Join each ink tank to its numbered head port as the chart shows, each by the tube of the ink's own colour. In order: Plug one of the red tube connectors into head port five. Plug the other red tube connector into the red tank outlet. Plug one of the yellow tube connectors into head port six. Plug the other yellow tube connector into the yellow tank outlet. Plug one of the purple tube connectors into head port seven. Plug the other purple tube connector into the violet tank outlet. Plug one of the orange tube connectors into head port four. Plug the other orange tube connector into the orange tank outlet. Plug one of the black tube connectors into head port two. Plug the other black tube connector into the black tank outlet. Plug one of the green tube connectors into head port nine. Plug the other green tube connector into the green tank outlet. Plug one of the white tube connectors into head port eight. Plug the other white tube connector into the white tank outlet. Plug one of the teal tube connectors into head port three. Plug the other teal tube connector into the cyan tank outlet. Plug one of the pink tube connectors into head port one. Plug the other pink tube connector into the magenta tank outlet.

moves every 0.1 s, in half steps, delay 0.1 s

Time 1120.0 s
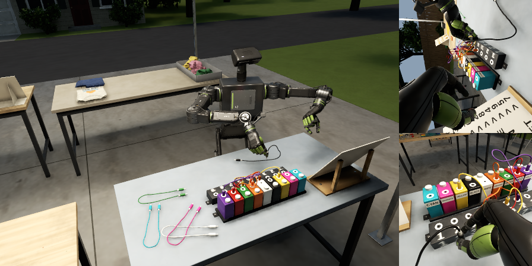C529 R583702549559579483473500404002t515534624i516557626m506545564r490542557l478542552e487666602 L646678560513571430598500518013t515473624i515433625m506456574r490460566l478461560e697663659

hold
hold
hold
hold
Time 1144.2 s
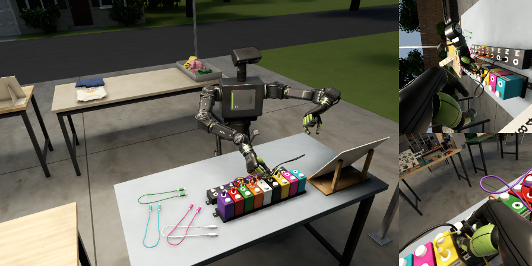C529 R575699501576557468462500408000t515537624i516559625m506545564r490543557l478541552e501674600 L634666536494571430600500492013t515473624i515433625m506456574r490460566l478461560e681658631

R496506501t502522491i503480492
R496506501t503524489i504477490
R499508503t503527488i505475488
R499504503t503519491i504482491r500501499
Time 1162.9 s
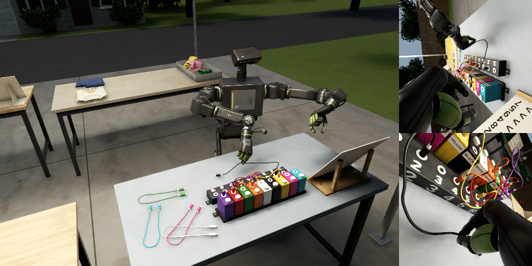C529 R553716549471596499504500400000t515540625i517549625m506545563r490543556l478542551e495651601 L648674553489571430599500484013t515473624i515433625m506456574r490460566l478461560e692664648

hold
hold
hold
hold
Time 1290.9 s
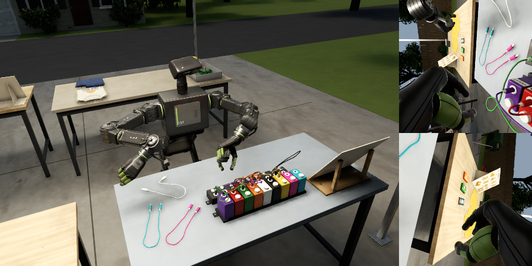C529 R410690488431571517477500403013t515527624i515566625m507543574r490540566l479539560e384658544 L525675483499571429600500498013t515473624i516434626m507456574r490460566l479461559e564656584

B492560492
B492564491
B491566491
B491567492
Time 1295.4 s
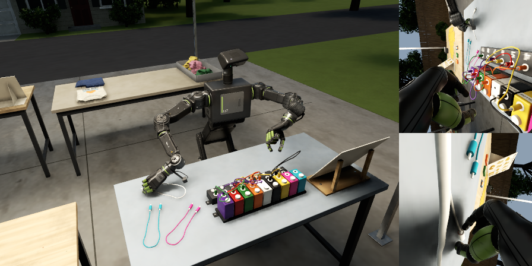C529 R422729517428563528464500407013t515527624i515566625m507543574r490540566l479539560e440673594 L583675515494571430600500491013t515473624i516434625m507456574r490460566l479461559e631656614

hold
Rt500504500i500495500
hold
Rt500504500i500495500
Rt500504500i501495500
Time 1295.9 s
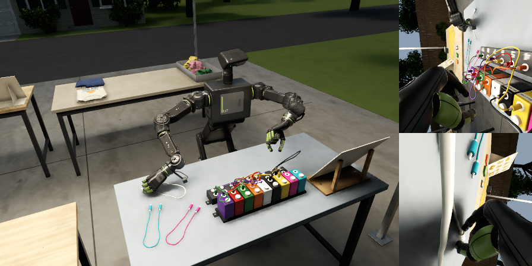C529 R422729517428563528464500407008t515530624i515563626m507543574r490540566l479539560e440673594 L583675515494571430600500491013t515473624i516434626m507456574r490460566l479461559e631656614

Ri501495500
Rt500504500i501494500
Rt500504500i501494500
Rt500502500i500496499
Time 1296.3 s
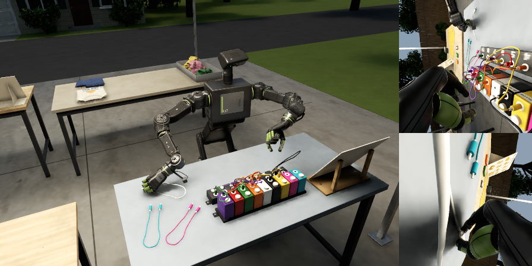C529 R422729517428563528464500407003t515533624i516559626m507543574r490540566l479539560e440673594 L583675515494571430600500491013t515473624i516434626m507456574r490460566l479461559e631656614

Rt501507497i502491496m500500499r500501499l500500498
Rt501513495i502486494m500500497r500500497l501500497
Rt501509497i501491497
Rt501506498i501494498m500500497r500500497l501501497
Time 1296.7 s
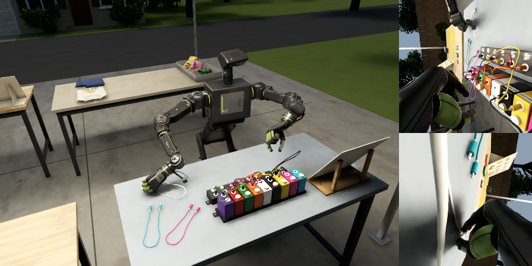C529 R422729517428563528464500407001t515534624i516557625m507543572r490540564l479539558e440673594 L583675515494571430600500491013t515473624i516434626m507456574r490460566l479461559e631656614

Rm500500497r500500497
Rm500500497r500500497l500500498
Rm500500497r500500497l500500498
hold
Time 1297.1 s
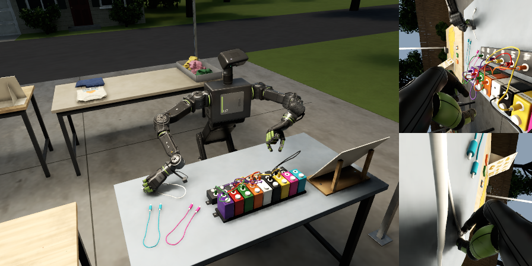C529 R422729517428563528464500407001t515534624i516557625m507543569r490540561l479540555e440673594 L583675515494571430600500491013t515473624i516434626m507456574r490460566l479461559e631656614

Rm500500497r500501498l500501498
hold
hold
R501476502m500501499r499501499l500501499
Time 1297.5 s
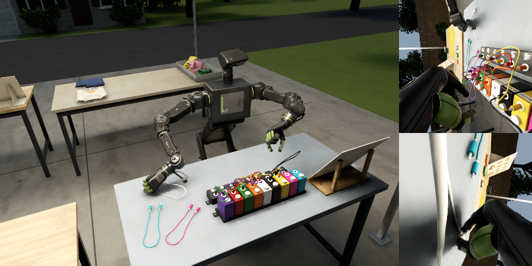C529 R422729517428563528464500407002t515534624i516557625m507544565r491541558l479540553e440673594 L583675515494571430600500491013t515473624i516434625m507456574r490460566l479461559e631656614

R503456501
R506440504497498499500e489474506
R512432508496496495500
R520420514495494487500
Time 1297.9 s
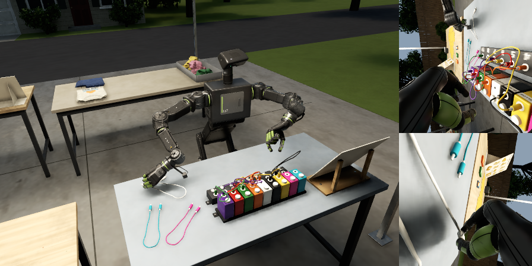C529 R423720517428564527465499406002t515534624i516557625m507545565r490542558l478541552e438670596 L583675515494571430600500491013t515473624i516434626m507456574r490460566l479461559e631656614

R530414518495492481500
R536414521494490479500t500508498i501493498r500501500
R536414521494490479500t500509498i501491497m500500499r500501499
R536414521494490479500t501511497i502490496
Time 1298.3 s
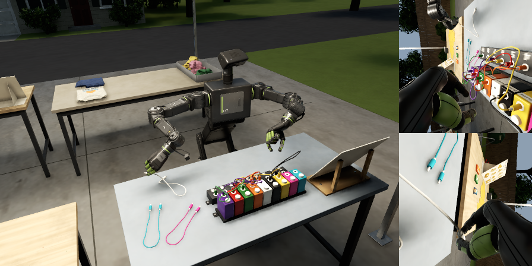C529 R430702521436575518472500404002t515534624i516557625m507545564r490542557l478541552e432664602 L583675515494571430600500491013t515473624i516434626m507456574r490460566l479461559e631656614

R538416520494490479500t501512497i502488496l500500499
R536416521496490478500t501514496i502487495m500500499r500501499
R535414519495490476500t502512496i502488496e497474508
R536414521495490476500t501510497i502490497
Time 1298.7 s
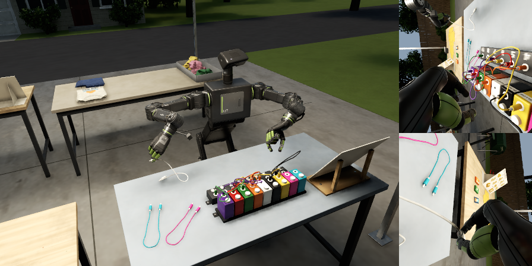C529 R438685524449585510480500402001t515535624i516557625m507545563r490543556l478541551e429660606 L583675515494571430600500491013t515473624i516434626m507456574r490460566l479461559e631656614

R536414521498490477500t501508497i501491497
R536414521498490477500t501505499i501493498
R537414518498490477500t501506498
R535416519498490477500m500500501r500500501l501500501
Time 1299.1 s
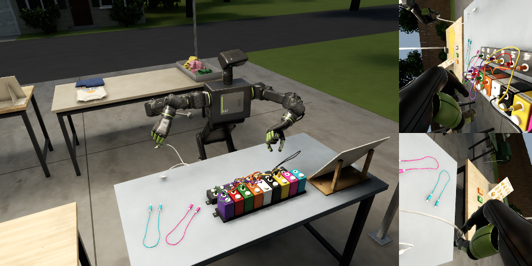C529 R446667528464593504488500401002t515534624i516557626m507545563r490543556l478541551e429655607 L583675515494571430600500491013t515473624i516434626m507456574r490460566l479461559e631656614

R536416521498490477500i501494498
R536416521500490477500
R536416521500490477500
R535416519500490477500e521462488
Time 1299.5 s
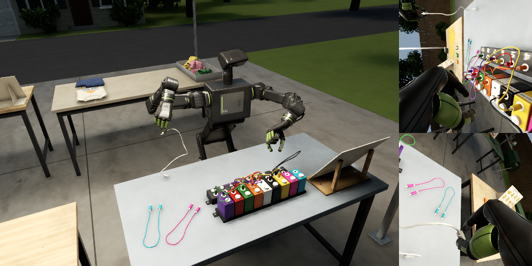C529 R454649532481598501496500400002t515534624i516557626m507545564r490543557l479541552e431650605 L583675515494571430600500491013t515473624i516434625m507456574r490460566l479461559e631656614

R537416518500490477500
R536416521500490478500
R535418519500490478500
R534424517500490478500
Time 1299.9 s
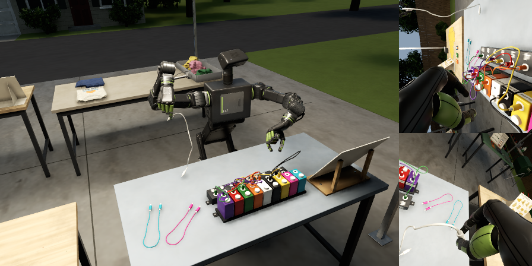C529 R462632536498600500504500400002t515534624i516557626m507545564r490543557l479541552e437642602 L583675515494571430600500491013t515473624i516434625m507456574r490460566l479461559e631656614

R530434517502492482500
R517460511500496489500
R507484506
R501498504500500500500
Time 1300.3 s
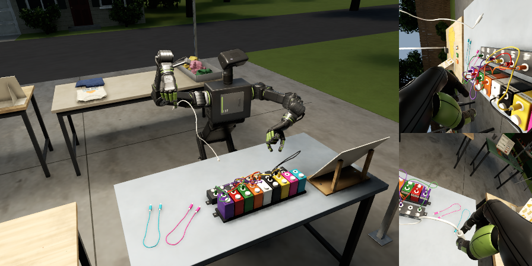C529 R468621538509600501509500400002t515534624i516557626m507545564r490543557l479541552e443634599 L584675515494571430600500491013t515473624i516434625m507456574r490460566l479461559e631656614

hold
hold
hold
hold
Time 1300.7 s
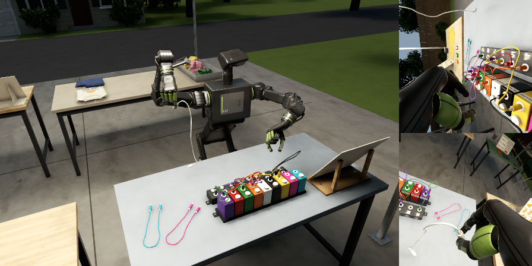C529 R467621538509600501509500400002t515534624i516557626m507545564r490543557l479541552e443634599 L583675515494571430600500491013t515473624i516434626m507456574r490460566l479461559e631656614

hold
hold
hold
hold
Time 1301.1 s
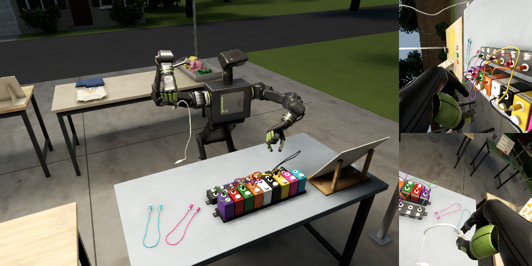C529 R467621538508600501509500400002t515534624i516557626m507545564r490543557l479541552e443634599 L583675515494571430600500491013t515473624i516434626m507456574r490460566l479461559e631656614

hold
hold
hold
hold
